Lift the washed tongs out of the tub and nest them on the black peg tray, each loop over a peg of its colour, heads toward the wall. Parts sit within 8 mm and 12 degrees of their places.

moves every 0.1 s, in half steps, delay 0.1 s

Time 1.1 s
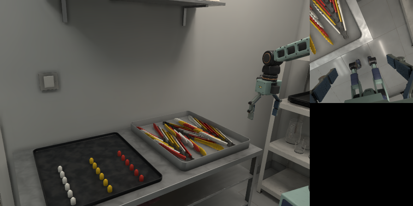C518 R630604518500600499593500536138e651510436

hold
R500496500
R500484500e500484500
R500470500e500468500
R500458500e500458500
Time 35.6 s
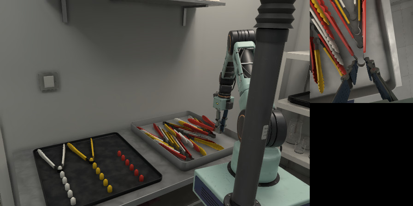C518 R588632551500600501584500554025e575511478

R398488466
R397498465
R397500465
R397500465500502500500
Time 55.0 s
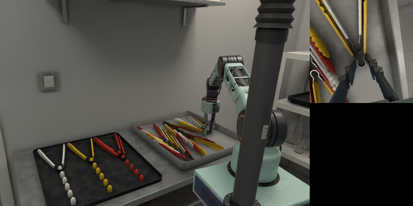C518 R581648574500600500584500554025e576540495

hold
hold
hold
hold
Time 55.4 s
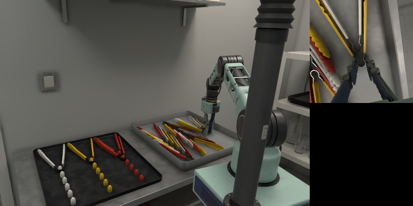C518 R581648574500600500584500554025e576540495

R500478500
R500456500
R495440496
R486440489e485460483
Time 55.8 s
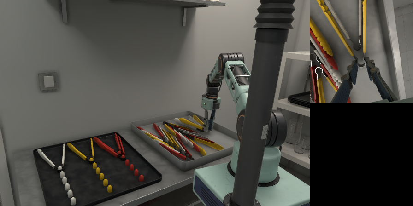C518 R581640574500600500584500554025e576535493

R457442473e470444473
R430452456e459434464
R412470444
R409490441
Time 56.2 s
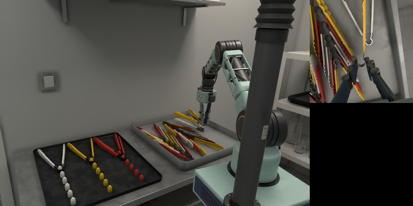C518 R567630565500600501584499554025e567522485

R407500440
R406500439499502502500
R406500439
R406500439
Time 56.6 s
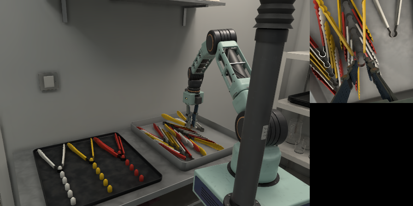C518 R547630552500600501585500553025e558513477

R403500439
R406500439
R406500439498502499500
R406500441
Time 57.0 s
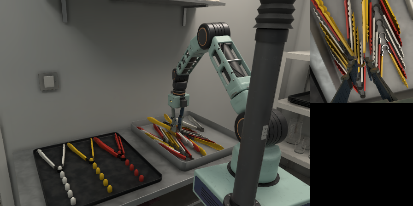C518 R527630538501600501585499552025e548509470

R403500439
R404500437
R407498437
R406500439500500503500
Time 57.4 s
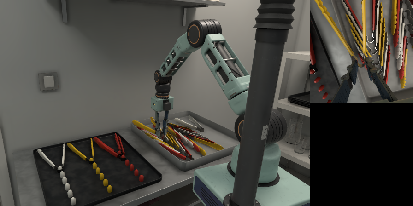C518 R506630525501600500586499552025e538507462

R403500439
R404500437499502502500
R407500440
R407500440
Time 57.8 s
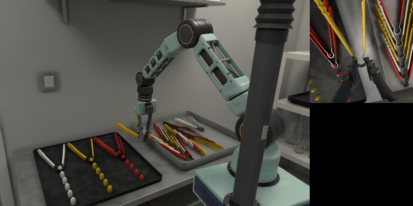C518 R485630511501600500586499551025e529508456

R404500437e451514465
R403500439
R407500440
R406500439
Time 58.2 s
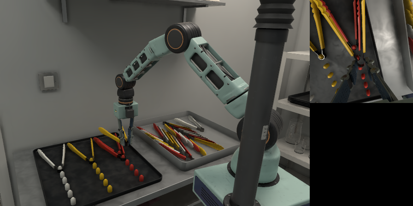C518 R465630498501600500586499551025e519512448

R406502439500502500500
R407504440
R418512446
R430520453500500503500
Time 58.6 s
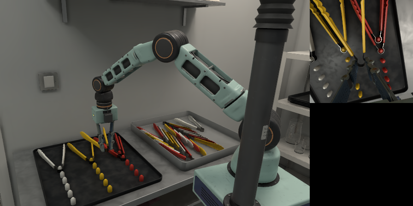C518 R445631485501600500587499550025e509519443

R451526468
R471526482
R488516493
R496504499
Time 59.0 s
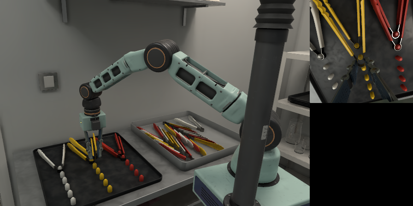C518 R438636480501600500587499550025e505525441

R500500500
hold
R500504500
R499516502500502500500
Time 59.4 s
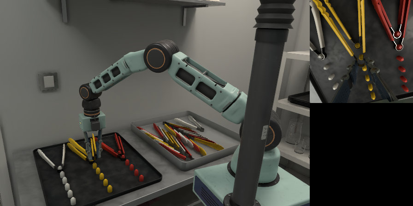C518 R438636480500600500587500550025e505525441

R500530503501502498500
R500540503
R500542500
R500534500
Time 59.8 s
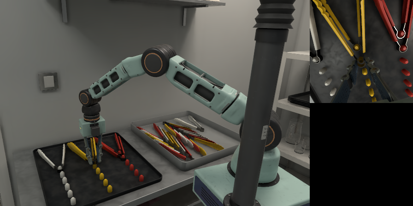C518 R438644480501600501587498549025e502529442

R500526500
R500514500
hold
hold
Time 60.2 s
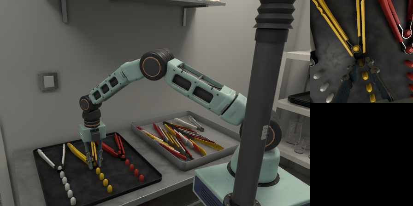C518 R438648481501600501587499549025e502531443

hold
R500500500500500500525
hold
hold
hold
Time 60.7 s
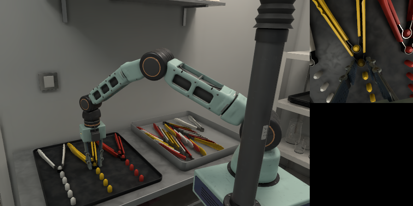C518 R438648481501600501587499549043e502531443

hold
hold
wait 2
R500480500
R502460501
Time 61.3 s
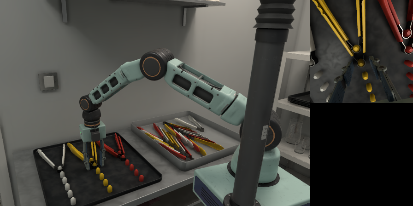C518 R438647481501600501587499549050e502530442

R511438506
R526430516500500500500
R549438538
R574458555500500500500
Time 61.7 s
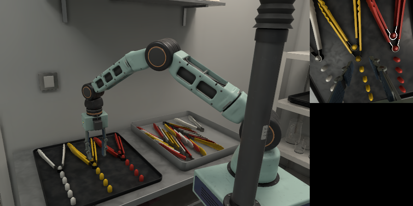C518 R443633485500600501587499549050e508520443

R585480564
R588492566500498500500
R588498566502498501500
R589500568
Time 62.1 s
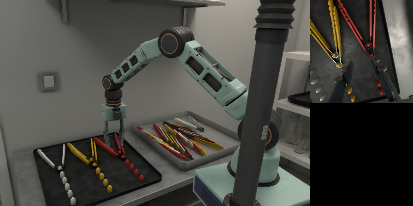C518 R462630499499600502587500550050e519513449

R591500566
R588500566501500498500
R589502568
R589500568503498500500
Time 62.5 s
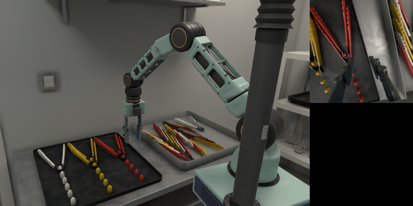C518 R482630513499600502587500550050e528510456

R588500566
R589500565
R592500567
R591500569502500501500
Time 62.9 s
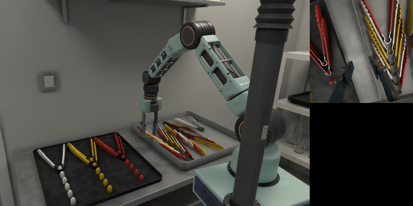C518 R501630528499600503586500551050e537509463

R588500566502498501500
R589500568
R588500566
R591500566503500500500e534514531
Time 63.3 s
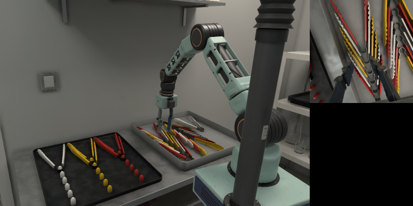C518 R520630543498600503586500552050e547511471

R591500566
R588500566
R589500568502498501500
R589500568
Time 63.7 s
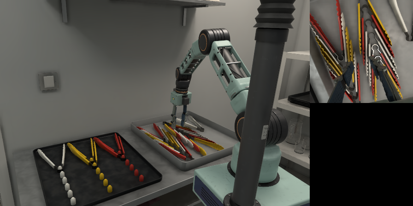C518 R540630557497600504585500553050e555516479

R589500565
R591500566503500500500
R589502568
R586506565503498500500
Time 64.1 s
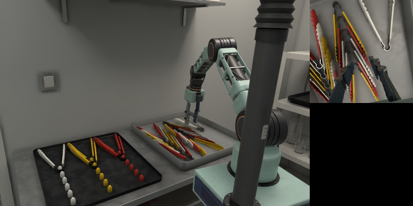C518 R559630572497600505585500553050e566526488

R579514559
R565520547
R545526534
R525526520502500501500
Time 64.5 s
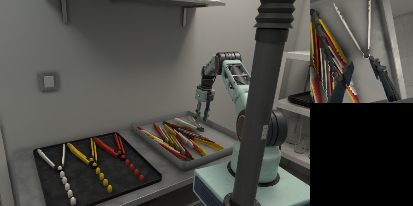C518 R573634582496600505584500554050e574539494

R511516509
hold
hold
hold
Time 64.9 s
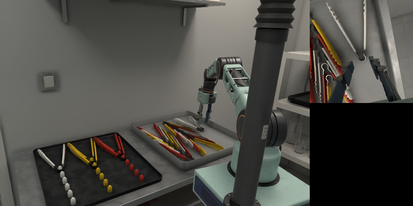C518 R575636583496600505584501554050e575541495

R502528504
R502556507
R503562505
R502542504
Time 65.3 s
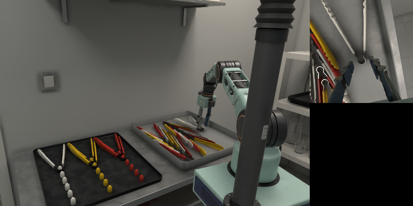C518 R575645584496600505584501554050e575548497

R500522500
hold
hold
hold
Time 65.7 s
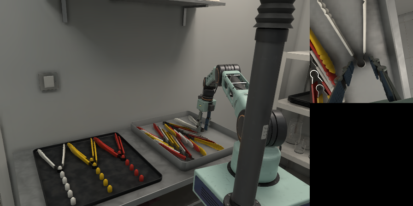C518 R575648584496600506584500554050e575549497

R500500500501500498460
R500500500500500500460
R500500500500500500460
R500502500500500500460
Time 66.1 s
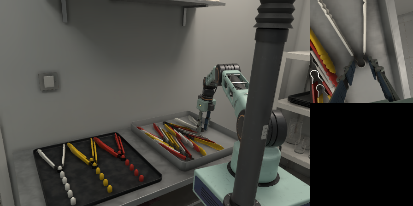C518 R575648584496600506584500554028e575549497

R500500500
hold
hold
hold
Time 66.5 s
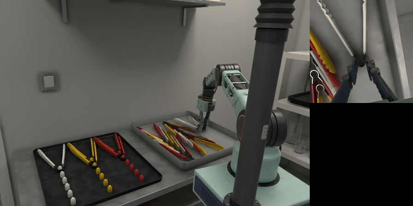C518 R575648584496600506584500554025e575549497

hold
hold
R500478500
R500456500
R495440496
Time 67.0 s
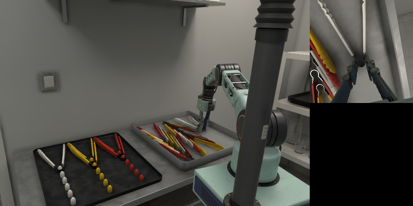C518 R575645585496600506584500554025e575546497

R486440489
R460442473
R433452453
R417470440
